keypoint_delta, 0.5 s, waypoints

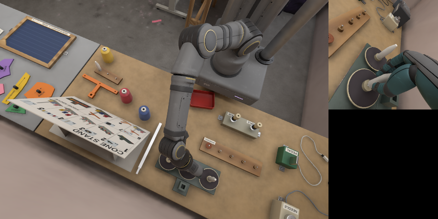R 142 683 14, 0 100 -2, 81 -1 -58, 13, tips 13 25 104, 18 50 106, 3 52 105. Base. Camera 761, 5 93 36, 100 -5 0

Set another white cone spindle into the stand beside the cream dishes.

R500508501511500492490500507t501510498i499495498m500497499 B500500500
